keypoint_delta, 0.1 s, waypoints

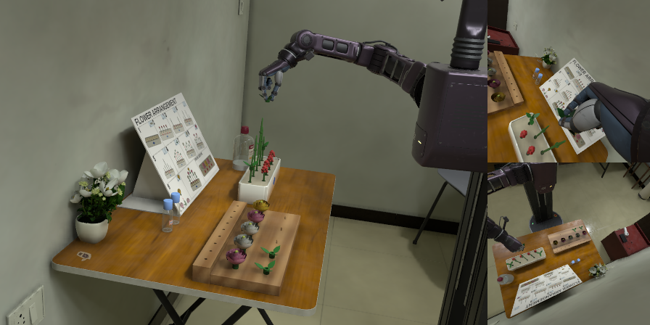R 98 302 1565, -2 99 -16, -96 -7 -29, 0, tips 13 30 105, 13 48 106, 5 37 59, -8 34 52, -18 34 47. Base. Camera 616, 2 31 95, 100 -7 0

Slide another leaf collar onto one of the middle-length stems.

R491544573505501504496501501t500506498i501495498m500500501r500499501l500499501 B500500500
